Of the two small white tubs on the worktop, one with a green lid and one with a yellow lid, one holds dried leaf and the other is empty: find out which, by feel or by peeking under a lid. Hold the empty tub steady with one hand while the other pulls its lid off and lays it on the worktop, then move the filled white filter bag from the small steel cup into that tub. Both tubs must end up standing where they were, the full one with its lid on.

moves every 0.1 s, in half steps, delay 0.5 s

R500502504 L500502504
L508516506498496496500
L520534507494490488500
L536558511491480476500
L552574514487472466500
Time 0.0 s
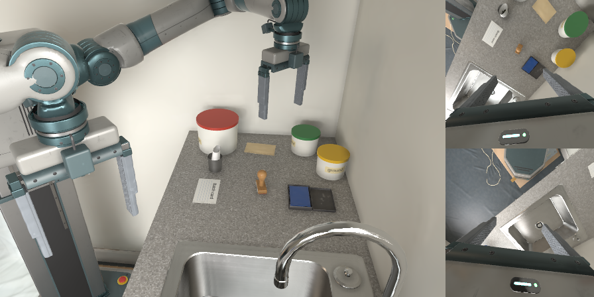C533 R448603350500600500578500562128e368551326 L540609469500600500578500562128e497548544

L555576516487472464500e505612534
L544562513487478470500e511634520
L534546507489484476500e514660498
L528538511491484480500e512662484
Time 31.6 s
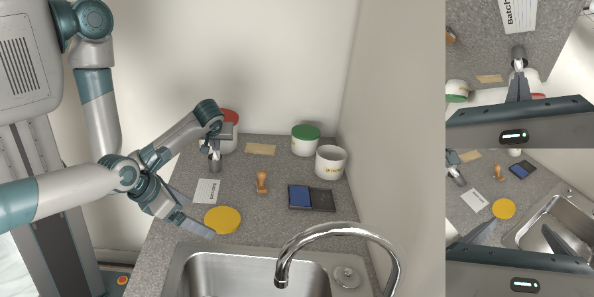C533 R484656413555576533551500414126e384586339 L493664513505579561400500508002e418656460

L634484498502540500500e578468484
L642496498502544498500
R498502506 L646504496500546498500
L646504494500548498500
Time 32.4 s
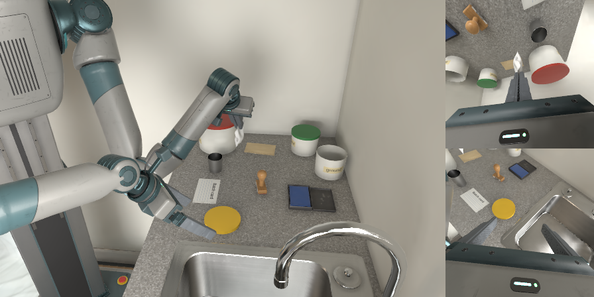C533 R484656413555576533551500414126e384586339 L516643511521579558406499535002e443643441

R500502504 L644506490498548498500e570482556
L642506490500546498500
L638506490500544498500
L630504490498540498500
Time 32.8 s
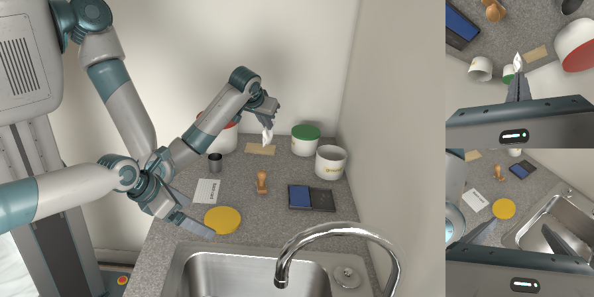C533 R484656413555576533551500414126e384586339 L541644510536579550420499559002e455641448

L618504490498536498500
L604504491498532498500
L584506493500526498500
L566504496498518498500
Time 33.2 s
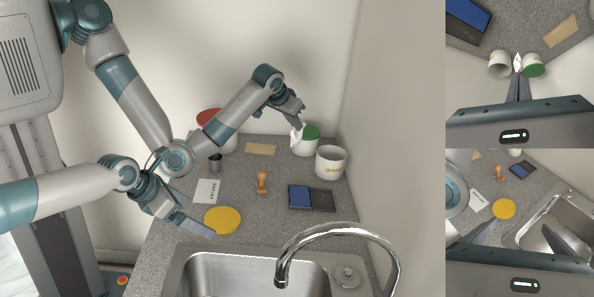C533 R484656413555576533551500414126e384586339 L565644508548579538439499579002e467638457

L542504499498512498500
hold
hold
hold
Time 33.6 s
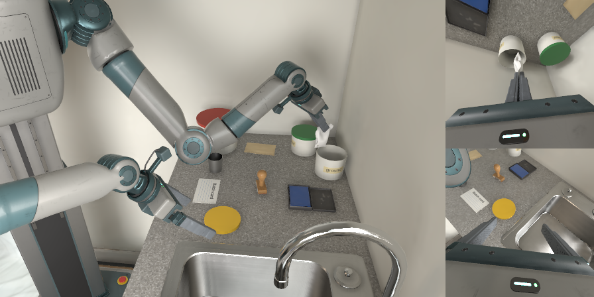C533 R484656413555576533551500414126e384586339 L586644506555579527457499590002e478633465

hold
hold
hold
hold
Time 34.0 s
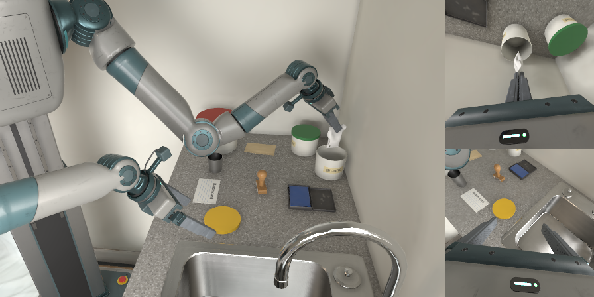C533 R484656413555576533551500414126e384586339 L595644505558579522465500594002e483630469

hold
L500522504
L500542504
L500564502
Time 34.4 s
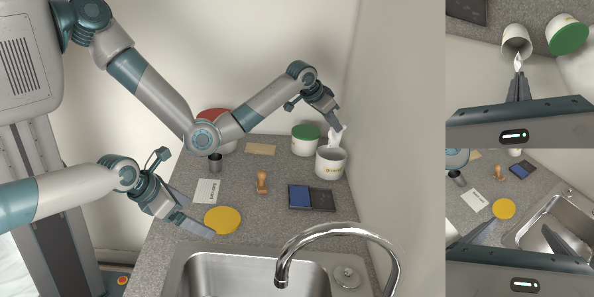C533 R484656413555576533551500414126e384586339 L595644505558579521465500594002e483630469

L500574502
L500580502
L500580504
L500574504500500500500
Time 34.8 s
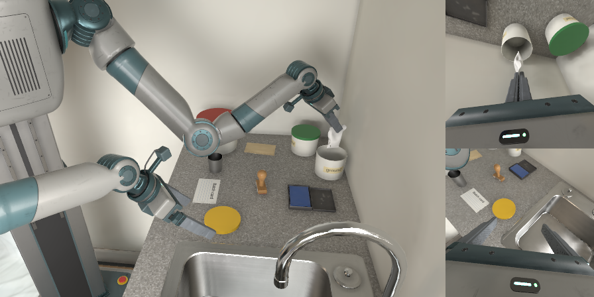C533 R484656413555576533551500414126e384586339 L595645505558579521465500594002e483630469

L500564504
L500552502
L500538502
L500526502
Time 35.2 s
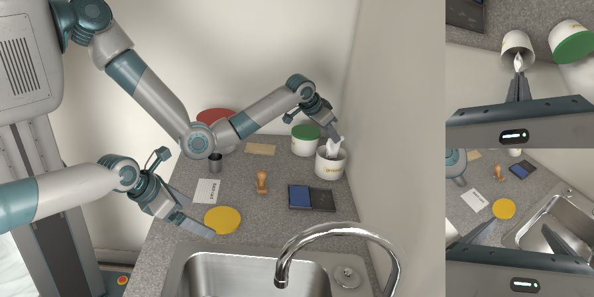C533 R484656413555576533551500414126e384586339 L595656505558579521465500594002e479634470

hold
hold
hold
hold
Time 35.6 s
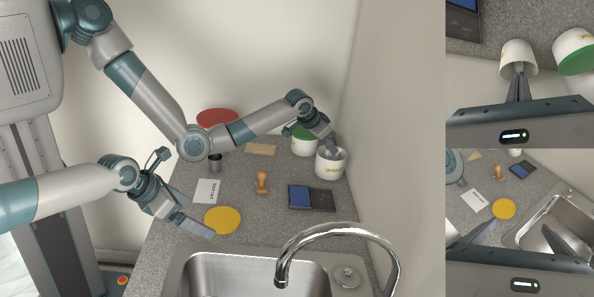C533 R484656413555576533551500414126e384586339 L595667505558579522465500594002e476636472

hold
hold
L500502502500500500536
hold
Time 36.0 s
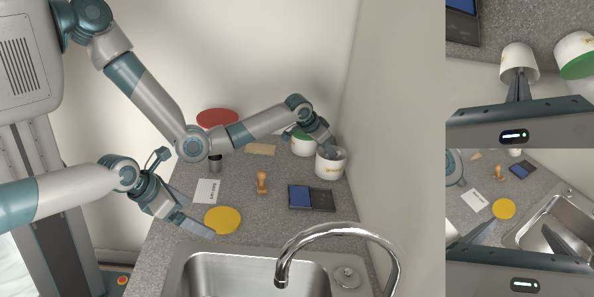C533 R484656413555576533551500414126e384586339 L595670505558579522465500594002e475637472

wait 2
L498494502
L490480500
L482462497
L472444493
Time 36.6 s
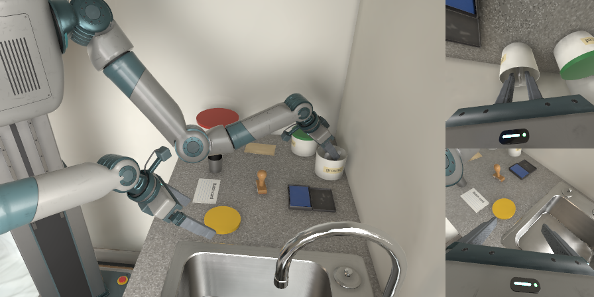C533 R484656413555576533551500414126e384586339 L595670505558579522465500594038e475637472

L462428487
L451416483
L441414480
L435416480
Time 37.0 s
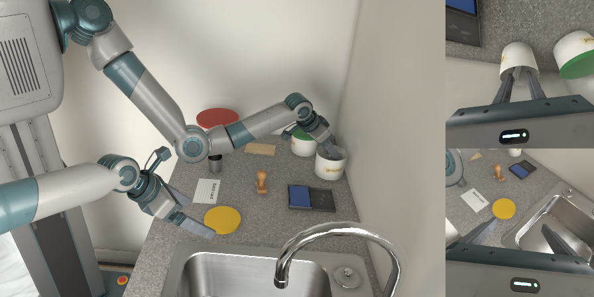C533 R484656413555576533551500414126e384586339 L595669505558579522465500594038e475637472

L435428478500500502540
L441440482500500502540
L458458487500500502540
L476478495
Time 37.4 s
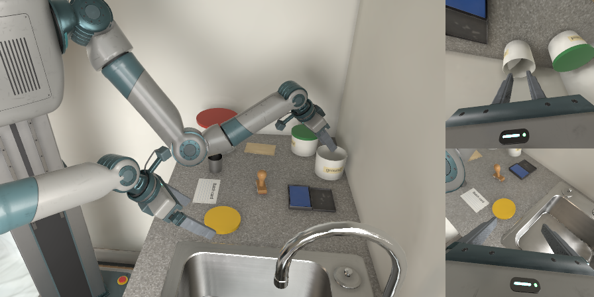C533 R484656413555576533551500414126e384586339 L588657502558578522465500594038e473637468

hold
hold
hold
hold
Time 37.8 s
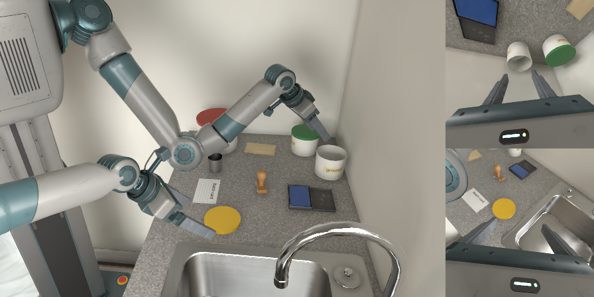C533 R484656413555576533551500414126e384586339 L578643498558578522465500594078e471638463

hold
hold
hold
hold
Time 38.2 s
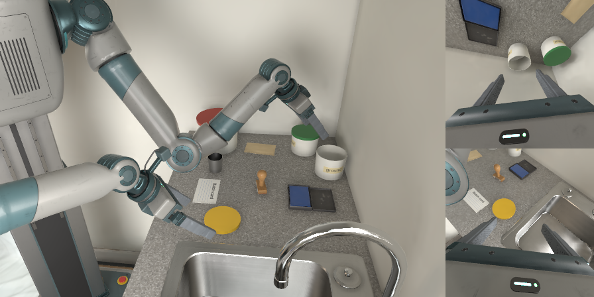C533 R484656413555576533551500414126e384586339 L574640497558579522465499594090e470638461

hold
hold
hold
hold
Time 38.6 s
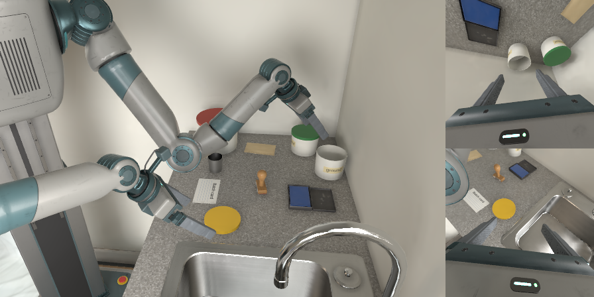C533 R484656413555576533551500414126e384586339 L574640497558579522465499594090e471638461

hold
hold
hold
hold
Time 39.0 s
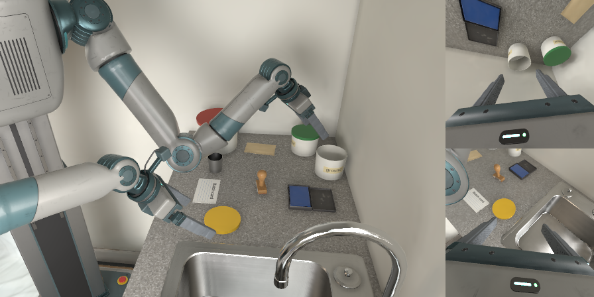C533 R484656413555576533551500414126e384586339 L574640497557579522465499594090e471638461

done
